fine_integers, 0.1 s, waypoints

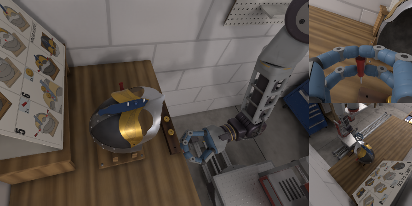R 597 -250 129, 96 11 -24, 18 -94 28, 0, tips 18 -8 131, 18 5 130, -18 13 131, -18 -12 131. Base. Camera 821 -117 702, -26 -48 -83, -95 26 15
59657,-25043,12911,23453,4778,18632,0,1812,-794,13064,1842,453,13034,-1842,1257,13060,-1842,-1236,13056,0,0,0

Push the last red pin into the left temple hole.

61234,-23099,14311,24215,8638,16733,78,1793,-526,12951,1842,181,12839,-1842,873,12902,-1842,-856,12902,-6,14,-2
